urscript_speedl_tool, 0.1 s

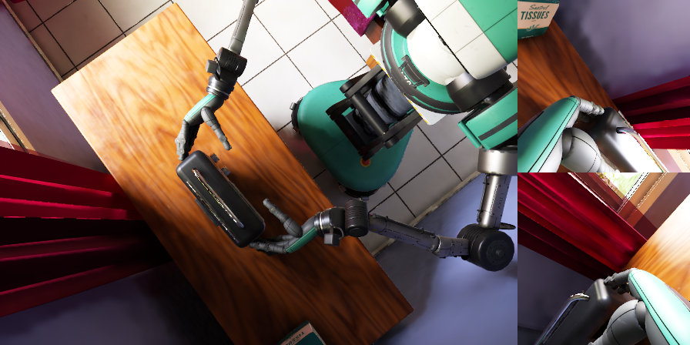R -129 1034 168, 20 10 -97, -95 26 -17, 96, tips 15 -12 123, 22 106 124, 3 109 125, -12 107 122, -28 104 102. L 8 1025 -10, -89 21 40, 26 -49 83, 96, tips 15 12 123, 21 -104 125, 3 -108 125, -13 -106 121, -28 -104 102. Camera 1190, 0 99 11, 100 0 0

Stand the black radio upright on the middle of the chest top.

speedl(in_tool([-0.030, 0.001, 0.004, 0.00, 0.03, -0.06]), a=5) # right
rq_move(17) # right
set_thumb([0.000, 0.000, 0.000]) # right
set_index([0.000, 0.000, 0.000]) # right
set_middle([0.000, -0.010, 0.000]) # right
set_ring([0.000, 0.000, 0.000]) # right
set_little([0.000, 0.000, 0.000]) # right
speedl(in_tool([-0.027, -0.011, 0.006, -0.01, 0.03, 0.08]), a=5) # left
rq_move(19) # left
set_thumb([0.000, 0.000, 0.000]) # left
set_index([0.001, -0.011, -0.003]) # left
set_middle([0.000, 0.000, 0.000]) # left
set_ring([0.000, 0.000, 0.000]) # left
set_little([0.000, 0.000, 0.000]) # left
